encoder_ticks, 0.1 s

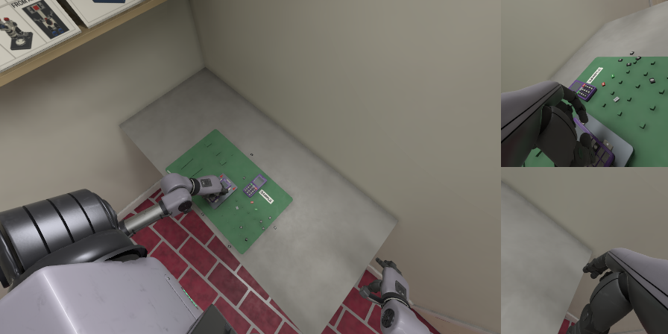R joints -9 36 105 -151 56 -170, 428 -319 131, 0 0 -100, 100 0 0, 96, tips 15 -12 123, 26 105 124, 5 106 125, -16 106 122, -40 102 103. L joints -41 21 121 32 -41 -22, 250 289 67, 3 -6 -100, -91 42 -5, 6, tips 15 -31 109, 22 -61 110, 5 -44 74, -11 -40 66, -27 -37 59. Torso joints 621. Base. Head 45 68. Camera 201 40 889, 27 27 -92, 70 -71 0
1942,2455,3241,329,2691,119,96,15,-12,123,26,105,124,5,106,125,-16,106,122,-40,102,103,1586,2285,3428,2415,1577,1798,6,15,-31,109,22,-61,110,5,-44,74,-11,-40,66,-27,-37,59,621,0,0,2048,2554,2818

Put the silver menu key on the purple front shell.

1942,2456,3241,330,2690,119,96,15,-12,123,26,105,124,5,106,125,-16,106,122,-40,102,103,1650,2314,3428,2572,1441,1590,6,15,-31,108,22,-61,110,5,-44,75,-11,-40,66,-27,-37,59,621,0,0,2048,2554,2818
